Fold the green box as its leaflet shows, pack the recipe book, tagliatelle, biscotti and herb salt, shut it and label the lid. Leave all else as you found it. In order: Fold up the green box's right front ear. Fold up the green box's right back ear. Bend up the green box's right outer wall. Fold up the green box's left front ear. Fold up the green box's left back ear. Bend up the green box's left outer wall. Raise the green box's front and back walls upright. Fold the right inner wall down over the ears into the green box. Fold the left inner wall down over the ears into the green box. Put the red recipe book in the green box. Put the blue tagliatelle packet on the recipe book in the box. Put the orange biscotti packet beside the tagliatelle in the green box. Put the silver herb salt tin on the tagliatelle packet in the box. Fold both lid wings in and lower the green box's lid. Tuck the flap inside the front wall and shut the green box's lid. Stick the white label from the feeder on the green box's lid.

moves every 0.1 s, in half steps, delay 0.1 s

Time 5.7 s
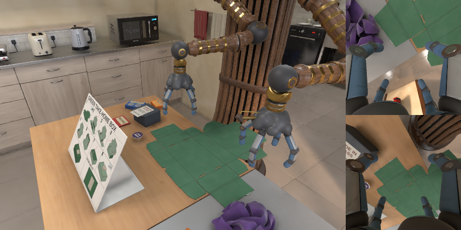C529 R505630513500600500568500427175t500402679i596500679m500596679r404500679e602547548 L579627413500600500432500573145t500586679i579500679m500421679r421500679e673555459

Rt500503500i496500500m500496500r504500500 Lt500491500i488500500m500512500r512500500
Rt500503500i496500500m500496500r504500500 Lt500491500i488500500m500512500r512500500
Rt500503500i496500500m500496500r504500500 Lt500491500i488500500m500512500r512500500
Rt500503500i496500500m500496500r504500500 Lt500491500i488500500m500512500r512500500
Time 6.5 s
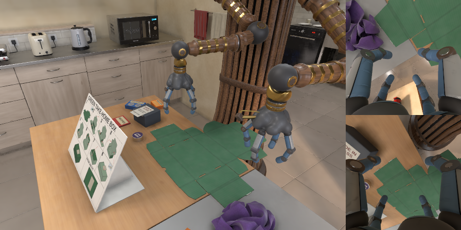C529 R506630512500600500568500427158t500410679i588500679m500588679r412500679e603547547 L579626412500600500432500573097t500564679i552500679m500448679r447500679e673555458

R502498499t500503500i496500500m500496500r504500500 Lt500487500i487500500m500513500r513500500 B501527492
Rt500504500i496500500m500496500r504500500 Lt500487500i487500500m500513500r513500500 B501532491
Rt500504500i496500500m500496500r504500500 Lt500487500i489500500m500511500r512500500 B501536490
Rt500504500i496500500m500496500r504500500 Lt500487499i494500499m500506499r506500499 B502540488
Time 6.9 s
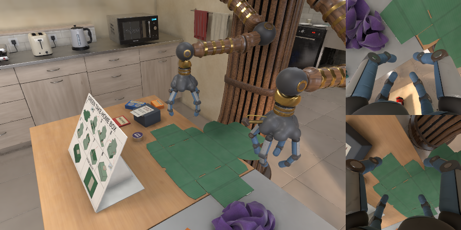C529 R512630505500600500566500425150t500414679i583500679m500583679r417500679e610547539 L583626404500600500434500575065t500548679i537500679m500463679r462500679e678555447

Rt500503500i496500500m500496500r504500500 Lt500487499i496500499m500504499r504500499 B502544487
Rt500504500i496500500m500496500r504500500 Lt500497499i493500498m500507498r506500498 B502547486
Rt500504500i496500500m500496500r504500500 Lt500491495i482500492m500518492r518500492 B502549486
Rt500504500i495500500m500495500r505500500 Lt500497500i500500501m500500501r500500501 B502550486
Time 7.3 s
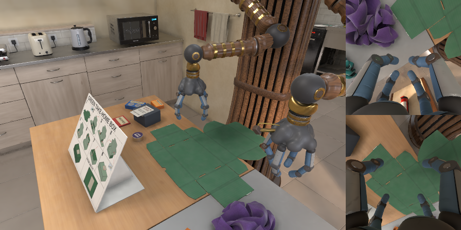C529 R522630493500600500563500422140t500419679i578500679m500578679r422500679e623547519 L589626388500600500437500578042t500534678i528500678m500472678r472500678e686555424

Rt500503500i495500500m500495500r505500500 Lt500493498i494500497m500506497r507500497 B502551485
Rt500503500i495500500m500495500r505500500 Lt500505503i510500504m500490504r491500504 B502552485
Rt500503500i495500500m500495500r505500500 Lt500501502i506500502m500494502r494500502 B502551485
Rt500504500i495500500m500495500r505500500 B502549486
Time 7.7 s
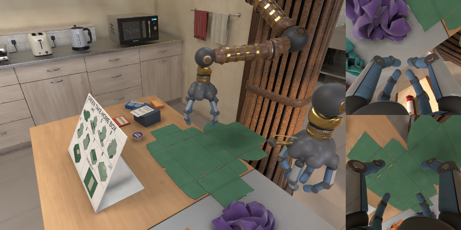C529 R531630481500600500560500420131t500423679i573500679m500573679r427500679e631547505 L594626373500600500440500580032t500529677i523500676m500477676r477500676e692555408

Rt500505500i495500500m500495500r505500500 B502547486
Rt500505500i495500500m500495500r505500500 B501545487
Rt500504500i495500500m500495500r505500500 B501541488
Rt500505500i495500500m500495500r505500500 B501536490
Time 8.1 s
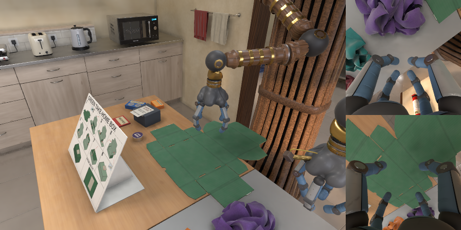C529 R540630467500600500556500417120t500428679i568500679m500568679r432500679e641547488 L598626357500600500444500583040t500530679i529500678m500471678r471500679e697555388

Rt500505500i495500500m500495500r505500500 B501531491
Rt500505500i495500500m500495500r505500500 B501527492
Rt500505500i495500500m500495500r505500500 B501521493
Rt500505500i495500500m500495500r505500500 B501515495
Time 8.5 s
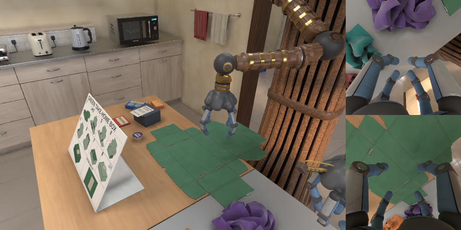C529 R546630458500600500554500416109t500434679i562500679m500562679r438500679e648547475 L601626347500600500446500584040t500530679i529500678m500471678r471500679e701555375

Rt500505500i495500500m500495500r505500500 B500509498
Rt500505500i494500500m500494500r506500500
Rt500506500i494500500m500494500r506500500
Rt500506500i494500500m500494500r506500500
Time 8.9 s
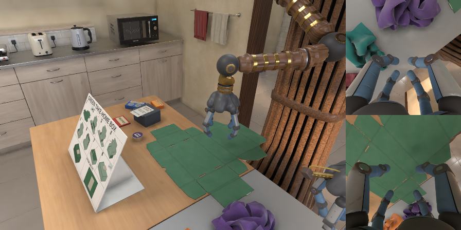C529 R548630455500600500553500415097t500440679i557500679m500557679r443500679e650547472 L601626343500600500447500585040t500530679i529500678m500471678r471500679e702555370

Rt500506500i494500500m500494500r506500500
Rt500506500i494500500m500494500r506500500
Rt500506500i494500500m500494500r506500500
Rt500506500i494500500m500494500r506500500
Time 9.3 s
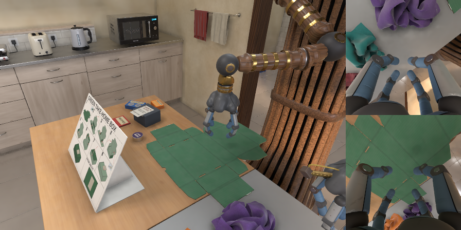C529 R547630456500600500553500415083t500447679i550500679m500550679r450500679e650547472 L601626344500600500447500585040t500530679i529500678m500471678r471500679e702555371

Rt500506500i494500500m500494500r506500500
Rt500506500i494500500m500494500r506500500
Rt500506500i494500500m500494500r506500500
Rt500506500i494500500m500494500r506500500
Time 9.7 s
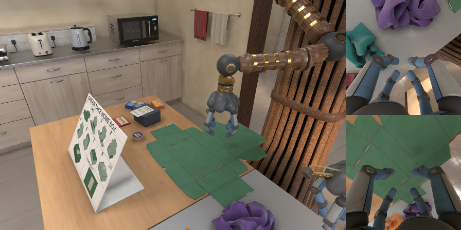C529 R548630456500600500553500415068t500455679i543500679m500543679r457500679e650547472 L601626343500600500447500585040t500530679i529500678m500471678r471500679e702555371

Rt500506500i494500500m500494500r506500500 L487494512502500501500
Rt500506500i494500500m500494500r506500500 L457484534507500504500
Rt500506500i494500500m500494500r506500500 L429474554510500506500e448510493
Rt500506500i494500500m500494500r506500500 L412468565512500507500e435508490
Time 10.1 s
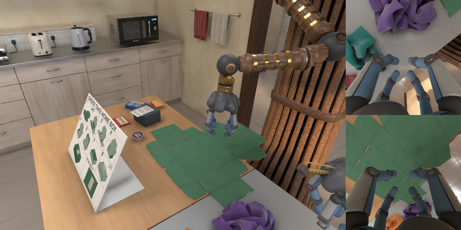C529 R548630456500600500553500415054t500462679i536500679m500536679r464500679e650547472 L597625347498600503447497585040t500530679i529500678m500471679r471500679e699556370

Rt500506500i494500500m500494500r506500500 L406466568513500509500e431508491
Rt500506500i494500500m500494500r506500500 L407468570513500511500e431510496
Rt500506500i494500500m500494500r506500500 L409468570515500510500e429508498
Rt500506499i494500499m500494499r506500499 L409466570515500510500e426506501
